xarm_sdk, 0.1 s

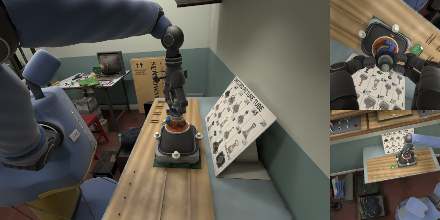R 668 -236 220, 0 1 -100, -14 99 1, 41, tips 0 -33 158, 15 30 160, -15 30 160. Base. Camera 546 -787 522, 12 87 -48, 98 -18 -8
arm.set_servo_cartesian([667.8, -236.1, 220.0, 179.7, 0.1, -171.7])
arm.set_gripper_position(229)
arm.move_thumb(0.0, -33.2, 158.3)
arm.move_index(15.2, 30.1, 160.0)
arm.move_middle(-15.2, 30.5, 160.0)
base.move(0.0, 0.0, 0.0)

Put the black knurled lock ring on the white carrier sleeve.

arm.set_servo_cartesian([668.4, -235.2, 219.5, 179.8, -0.4, -195.7])
arm.set_gripper_position(148)
arm.move_thumb(0.0, -28.9, 156.4)
arm.move_index(15.2, 25.9, 158.7)
arm.move_middle(-15.2, 26.1, 158.7)
